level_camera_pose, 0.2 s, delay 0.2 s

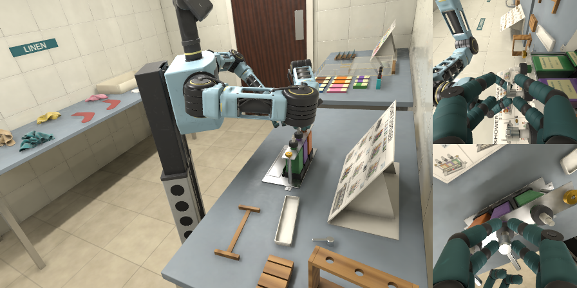R 260 485 984, 0 100 0, -85 0 -53, 6, tips 19 -11 130, 19 11 129, -19 17 131, -19 -16 131. L 196 482 1071, 4 -1 -100, 2 100 0, 24, tips 19 20 131, 19 -20 131, -19 -20 131, -19 20 131. Base. Camera 686, -8 46 89, 99 17 0
R565621496500600500415500447006t500500500i500500500m500500500r500500500 L549620518504499400502600500024t500500500i500500500m500500500r500500500 B500500500

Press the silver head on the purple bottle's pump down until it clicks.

R565621496500600500415500447000t500500499i500498499m500488496r500512496 Lt500499500
